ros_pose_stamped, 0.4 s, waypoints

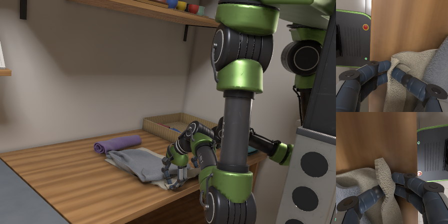R 337 -108 15, 6 0 -100, -100 4 -6, 0, tips 0 -7 142, 12 7 144, -12 9 145. L 335 75 18, 6 0 -100, 100 1 6, 1, tips 0 8 142, 12 -9 145, -12 -11 145. Base. Camera -284 892 533, 62 -75 -23, -74 -66 13
right_pose: {position: {x: 0.3373, y: -0.1082, z: 0.0148}, orientation: {x: -0.691, y: 0.722, z: -0.019, w: 0.023}}
right_gripper: {position: 0.0000}
right_thumb: {thumb_x: 0.0000, thumb_y: -0.0073, thumb_z: 0.1419}
right_index: {index_x: 0.0115, index_y: 0.0074, index_z: 0.1440}
right_middle: {middle_x: -0.0115, middle_y: 0.0087, middle_z: 0.1446}
left_pose: {position: {x: 0.3354, y: 0.0752, z: 0.0181}, orientation: {x: 0.702, y: 0.712, z: 0.018, w: 0.022}}
left_gripper: {position: 0.0009}
left_thumb: {thumb_x: 0.0000, thumb_y: 0.0080, thumb_z: 0.1422}
left_index: {index_x: 0.0115, index_y: -0.0094, index_z: 0.1449}
left_middle: {middle_x: -0.0115, middle_y: -0.0107, middle_z: 0.1452}
base: {forward: 0.0000, left: 0.0000, turn_left: 0.000}

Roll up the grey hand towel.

right_pose: {position: {x: 0.3335, y: -0.1081, z: 0.0235}, orientation: {x: -0.691, y: 0.723, z: -0.018, w: 0.021}}
right_thumb: {thumb_x: 0.0000, thumb_y: 0.0098, thumb_z: 0.1324}
right_index: {index_x: 0.0115, index_y: -0.0062, index_z: 0.1381}
right_middle: {middle_x: -0.0115, middle_y: -0.0060, middle_z: 0.1379}
left_pose: {position: {x: 0.3344, y: 0.0763, z: 0.0250}, orientation: {x: 0.699, y: 0.715, z: 0.017, w: 0.017}}
left_gripper: {position: 0.0000}
left_thumb: {thumb_x: 0.0000, thumb_y: -0.0097, thumb_z: 0.1324}
left_index: {index_x: 0.0115, index_y: 0.0071, index_z: 0.1371}
left_middle: {middle_x: -0.0115, middle_y: 0.0059, middle_z: 0.1373}
base: {forward: -0.0001, left: -0.0002, turn_left: 0.000}
